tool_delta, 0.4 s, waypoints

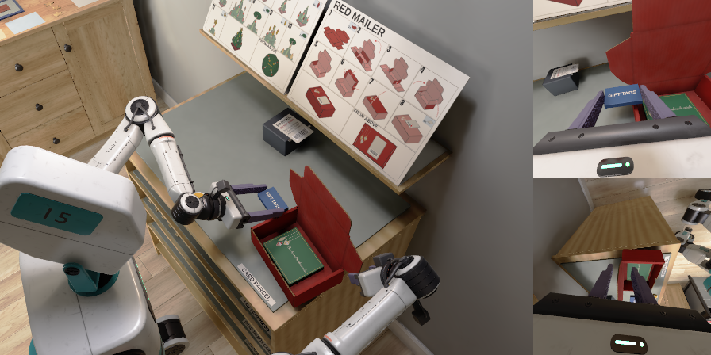R 220 1008 522, -18 87 47, -94 -1 -35, 42. L 4 1061 776, 78 45 43, 48 0 -88, 83. Base. Camera 1190, 0 78 63, 100 1 0

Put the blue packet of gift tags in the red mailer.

R500500500500500500500 L491599516501500499497 B500500500
